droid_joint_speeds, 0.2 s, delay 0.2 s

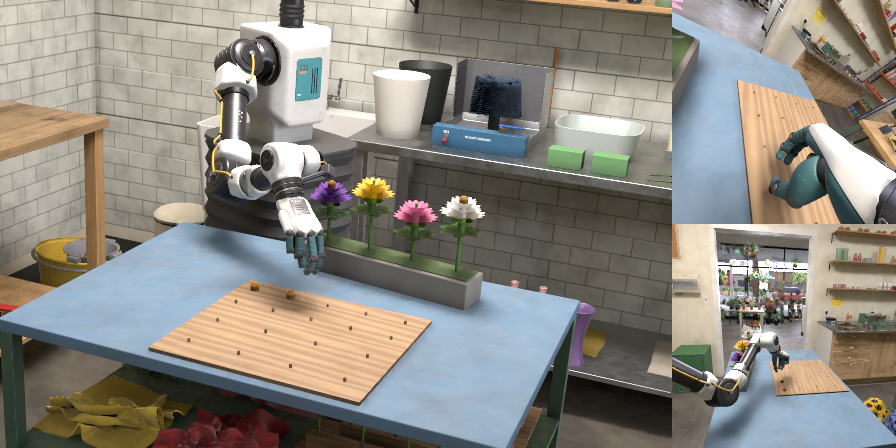R joints 33 27 85 18 -79 12, 580 -439 979, 3 0 -100, 96 -27 3, 25, tips 15 27 124, 24 67 125, 6 67 125, -10 40 64, -21 39 58. Torso joints 391. Base. Camera 1973 -1709 1702, -68 66 -32, 68 73 6

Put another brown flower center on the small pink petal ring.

[-0.02, 0.03, -0.02, 0.01, 0.04, 0.04, 0.70, 0.000, 0.000, 0.000, 0.000, 0.000, 0.000, 0.000, 0.000, 0.000, 0.000, 0.000, 0.000, 0.000, 0.000, 0.000, 0.000, 0.000, 0.000, 0.00]
